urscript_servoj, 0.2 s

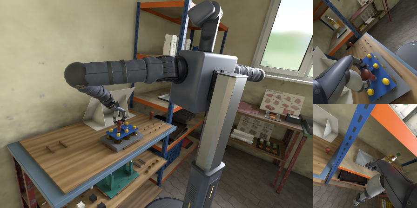R joints 99 107 -92 129 -100 63 -158, 391 -431 381, 0 0 -100, 100 5 0, 96, tips 15 -12 123, 21 106 124, 4 106 125, -13 107 122, -28 104 102. L joints 69 73 -103 111 107 -35 -61, 393 260 155, 1 0 -100, -21 98 0, 29, tips 15 -26 124, 24 -69 125, 6 -69 125, -10 -42 57, -22 -42 51. Torso joints 867. Base. Camera -451 680 632, 72 -61 -33, -61 -79 12
servoj([1.7362, 1.8674, -1.5978, 2.2462, -1.7527, 1.0912, -2.7635]) # right
rq_move(0) # right
set_thumb([0.015, -0.012, 0.123]) # right
set_index([0.021, 0.106, 0.124]) # right
set_middle([0.004, 0.106, 0.125]) # right
set_ring([-0.013, 0.107, 0.122]) # right
set_little([-0.028, 0.104, 0.102]) # right
servoj([1.2035, 1.2818, -1.7972, 1.9319, 1.8738, -0.6186, -1.0600]) # left
rq_move(179) # left
set_thumb([0.015, -0.026, 0.124]) # left
set_index([0.024, -0.069, 0.125]) # left
set_middle([0.006, -0.069, 0.125]) # left
set_ring([-0.010, -0.042, 0.057]) # left
set_little([-0.022, -0.042, 0.051]) # left
set_torso([0.867])
set_base([0.000, 0.000, 0.0000])

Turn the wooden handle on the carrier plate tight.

servoj([1.7350, 1.8670, -1.5998, 2.2460, -1.7545, 1.0892, -2.7628]) # right
servoj([1.2129, 1.1772, -1.7601, 1.7964, 2.0365, -0.8959, -1.4854]) # left
rq_move(219) # left
set_thumb([0.016, -0.040, 0.120]) # left
set_index([0.023, -0.060, 0.123]) # left
set_middle([0.006, -0.063, 0.123]) # left
set_little([-0.021, -0.042, 0.051]) # left
set_base([0.000, 0.000, 0.0003])
